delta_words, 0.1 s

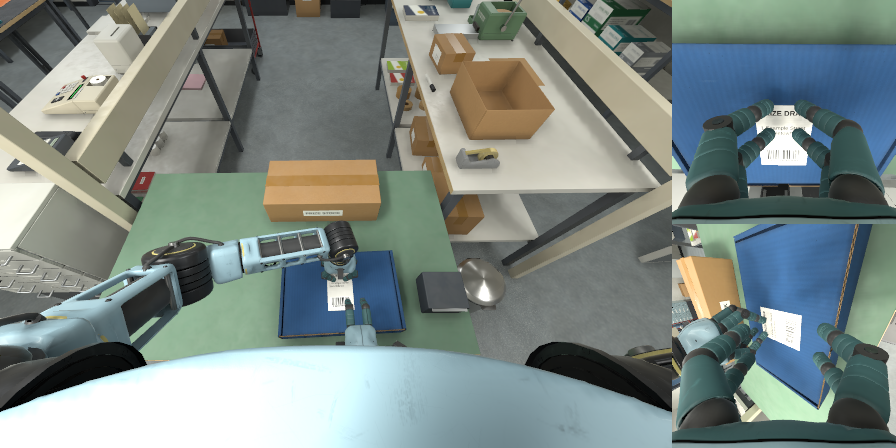R 49 649 100, -3 75 66, 3 66 -75, 69, tips 18 -43 131, 19 42 131, -19 42 131, -19 -42 131. L 10 710 239, 0 100 0, 100 0 5, 20, tips 18 18 131, 19 -18 131, -19 -18 131, -19 17 131. Base. Head 0 60. Camera 803, 0 87 50, 100 0 0

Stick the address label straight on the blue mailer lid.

R right 32 up 22 near 13 tipaway 4 cw 1 open 1t500500500i500501500m500501500r500499500 L near 9 tipaway 0 close 7t500496500i500504500m500505500r500495500 B500500500 E499500
